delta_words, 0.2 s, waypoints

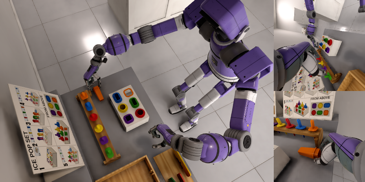R -209 1207 616, 29 81 -51, -87 1 -49, 20, tips 15 22 124, 15 70 125, 6 44 74, -10 40 66. L 104 992 252, -60 79 -14, 22 0 -97, 32, tips 15 -14 124, 15 -80 126, 7 -43 74, -10 -40 66. Base. Camera 1234, 3 90 44, 100 -3 0

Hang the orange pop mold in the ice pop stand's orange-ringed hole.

R right 0 close 16t500504500i500495500m499500499r500500500 L open 1t500500500i500500500m500500499r500500500 B500500500
